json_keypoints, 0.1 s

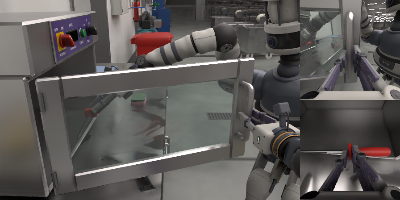R 558 -438 108, 62 -45 -64, -63 -78 -6, 11. L 377 42 168, -50 -86 -1, -86 50 0, 15. Camera 997 373 465, -61 -71 -35, -76 65 -2
{"right": {"points": [484.0, -383.4, 184.6, 568.2, -425.4, 108.4, 548.4, -449.8, 106.6]}, "left": {"points": [437.3, 145.3, 169.4, 362.0, 50.3, 167.8, 392.1, 32.8, 167.8]}}

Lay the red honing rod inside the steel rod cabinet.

{"right": {"points": [522.7, -422.4, 175.8, 604.7, -470.0, 101.5, 592.3, -486.0, 100.8]}, "left": {"points": [437.0, 145.8, 169.2, 368.3, 46.9, 167.8, 385.7, 36.9, 167.8]}}
